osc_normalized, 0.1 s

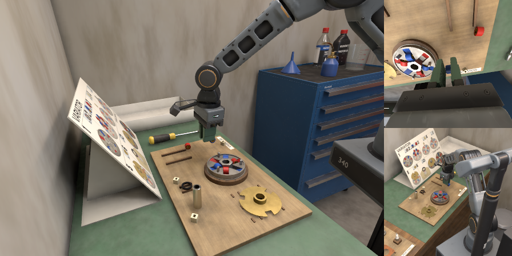R 542 -183 93, 5 -5 -100, 30 -95 6, 14. Camera 632 417 403, -7 -90 -42, -99 10 -5

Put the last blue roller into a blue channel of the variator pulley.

[-0.024, 0.042, 0.001, -0.002, -0.017, -0.107, 0.78]
